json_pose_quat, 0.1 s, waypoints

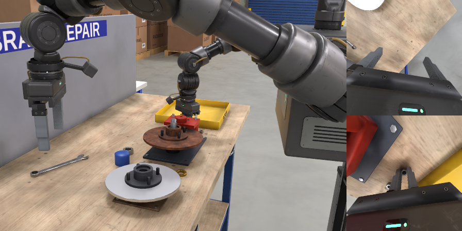R 464 -496 14, 0 0 -100, 75 -67 0, 16. L 620 312 271, 0 0 -100, -27 96 0, 110. Base. Camera 234 946 544, 19 -93 -31, -98 -21 3
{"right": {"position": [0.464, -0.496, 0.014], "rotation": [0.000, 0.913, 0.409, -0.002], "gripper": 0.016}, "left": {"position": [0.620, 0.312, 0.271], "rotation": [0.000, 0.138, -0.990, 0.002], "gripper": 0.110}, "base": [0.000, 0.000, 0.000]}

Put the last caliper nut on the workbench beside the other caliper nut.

{"right": {"position": [0.464, -0.496, 0.015], "rotation": [0.000, 0.912, 0.409, -0.001], "gripper": 0.026}, "left": {"position": [0.620, 0.312, 0.270]}}
